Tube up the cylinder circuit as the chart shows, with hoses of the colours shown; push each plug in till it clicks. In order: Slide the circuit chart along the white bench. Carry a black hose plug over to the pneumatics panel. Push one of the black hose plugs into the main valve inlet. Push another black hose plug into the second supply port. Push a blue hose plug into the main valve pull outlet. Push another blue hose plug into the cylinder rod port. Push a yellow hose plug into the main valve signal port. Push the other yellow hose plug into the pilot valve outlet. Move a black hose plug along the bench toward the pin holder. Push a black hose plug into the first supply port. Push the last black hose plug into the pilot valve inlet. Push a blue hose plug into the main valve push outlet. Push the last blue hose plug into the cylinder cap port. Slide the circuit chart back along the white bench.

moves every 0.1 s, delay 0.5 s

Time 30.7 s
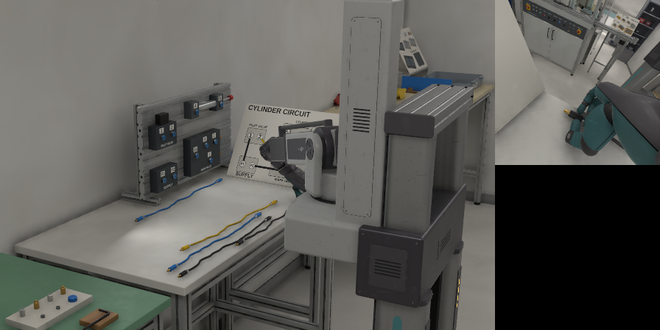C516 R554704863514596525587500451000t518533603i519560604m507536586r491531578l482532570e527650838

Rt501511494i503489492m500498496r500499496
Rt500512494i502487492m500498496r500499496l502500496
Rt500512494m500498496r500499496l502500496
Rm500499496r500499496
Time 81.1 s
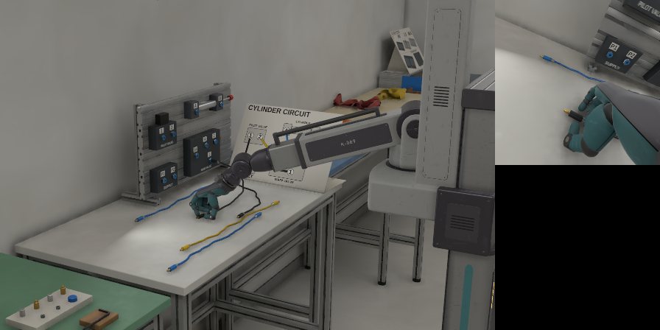C516 R463704816481596479423499564008t518528603i518567604m506536586r491531578l482532570e519649806

Rt500512495i502491496m500499496r500499496l501500496
Rt500513494i502490495m500499496r500499496
Rm500499496r500499496
Rm501499496r500500496l500500498
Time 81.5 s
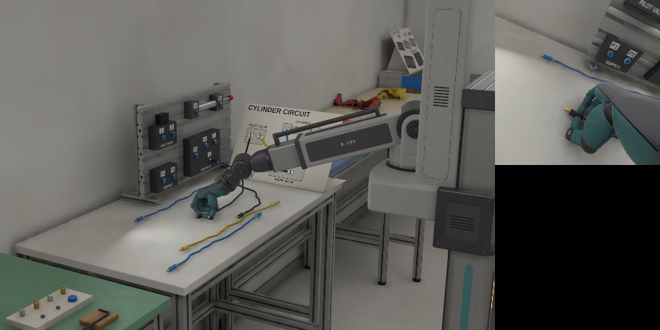C516 R464704816482596479423499564000t519536602i520558601m506534580r492530573l483531564e519650806

hold
Rt501512492m500500497r500500496
hold
hold
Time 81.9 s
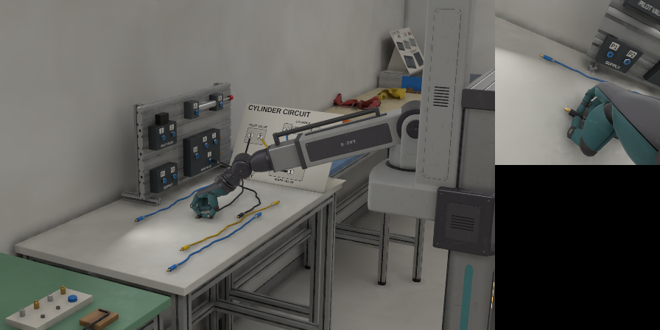C516 R464704816481596479423499564000t519538603i521558602m506532575r492529569l484530559e519650806

R499500501498500501500t501518488i501485490m500501500
R499496501496501503500t501519487i501484490m500501500r500501498
R500491501493502506500t502521485i502483489
R501486502492504507500t502517488i502487492m500500499r500500497
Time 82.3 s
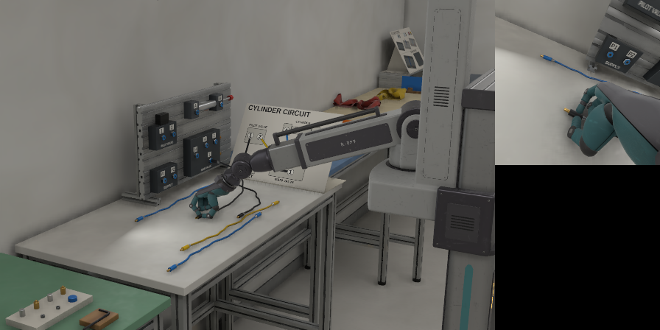C516 R464704816481596479423499564000t519538603i521558602m507531571r492529566l484530557e519650806

R500482505494507507500t502513491i501491495m500499498l500501499
R500479509495511507500t502511493i501493497m500500499
R500480513498515505500l500500501
R500484515501517502500t502512492i502492496
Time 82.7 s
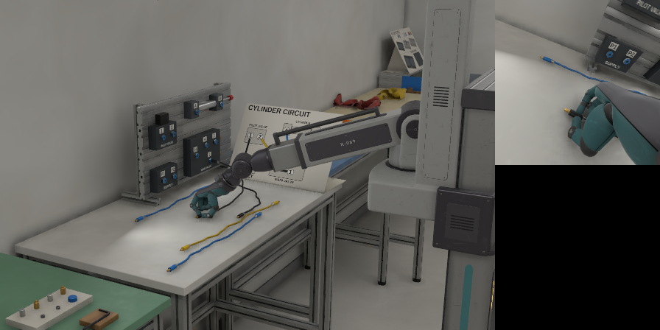C516 R463703816479595477424499565000t518538603i520557602m507532570r492528565l483530556e520649807

R499487515503518501500t502514491i502489494
R499490515504519501500t502516489i503488492
R499492516505519500500t502517488i502486490r499501500
R498493516505518499500t502519486i501484488
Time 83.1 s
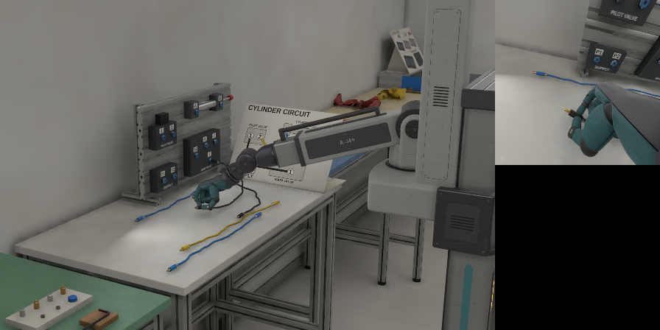C516 R463695817466589471431498573000t518538604i519557603m507532569r492528563l483531555e524646809

R498495516504518499500t503521483i504482486
R498496516504519498500r500500499
R497497515505518497500t503522482
R497498515505518496500
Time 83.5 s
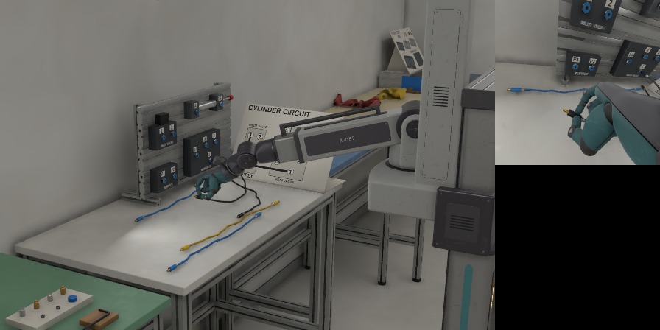C516 R463689824458589484453494588000t519539604i521558604m507532569r492528563l483531556e523642805

R498499515504518495500
R498499515504518495500
R497499515503518495500
R496498515503518494500
